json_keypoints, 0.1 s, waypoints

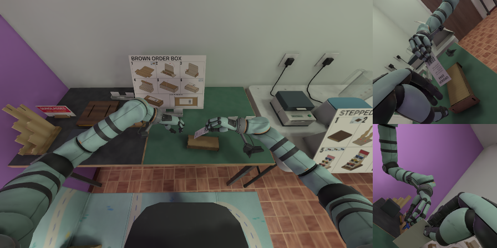R 462 -93 880, 9 78 -62, 15 61 78, 0, tips 13 34 104, 17 42 105, 4 43 105. L 470 42 851, 3 -21 -98, -18 96 -21, 12, tips 13 -27 105, 18 -52 105, 3 -52 105. Base. Head 0 45. Camera 153 -1 1339, 59 0 -81, 0 -100 0
{"right": {"points": [451.2, -186.4, 954.9, 460.4, -99.2, 872.3, 463.5, -87.1, 887.9], "thumb": [13.0, 33.6, 103.6], "index": [17.1, 42.4, 105.1], "middle": [3.8, 42.9, 104.5]}, "left": {"points": [466.3, 67.5, 968.2, 466.7, 57.4, 847.6, 472.4, 26.6, 854.4], "thumb": [12.6, -27.2, 104.5], "index": [17.6, -52.0, 105.2], "middle": [3.4, -51.7, 104.9]}, "base": [0.0, 0.0, 0.000], "head": [0.001, 0.786]}

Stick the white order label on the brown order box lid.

{"right": {"points": [451.1, -186.1, 929.9, 460.6, -98.8, 847.5, 463.6, -86.7, 863.2], "thumb": [13.9, 40.4, 101.2], "index": [17.5, 36.2, 102.1], "middle": [3.9, 39.7, 102.8]}, "left": {"points": [471.6, 33.6, 937.5, 472.5, 20.2, 817.1, 474.9, -10.9, 824.9], "thumb": [12.6, -27.0, 104.5], "index": [17.7, -52.2, 105.2], "middle": [3.4, -51.8, 104.9]}, "base": [0.0, 0.0, -0.001], "head": [0.006, 0.778]}
